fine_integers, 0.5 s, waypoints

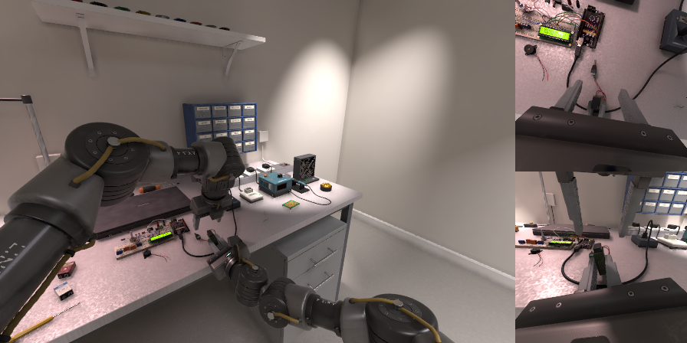R 691 237 783, 71 71 0, 68 -68 28, 16. L 715 266 836, 33 33 -88, 71 -71 0, 66. Camera 142 14 1219, 93 14 -33, 15 -99 0
69097,23746,78277,-17224,-10183,-19438,1589,71472,26569,83569,-26652,-11007,-6598,6630

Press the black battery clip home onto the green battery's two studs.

69146,23745,78792,-14886,-17642,-23038,34,71489,26553,83532,-26653,-11008,-6602,6630
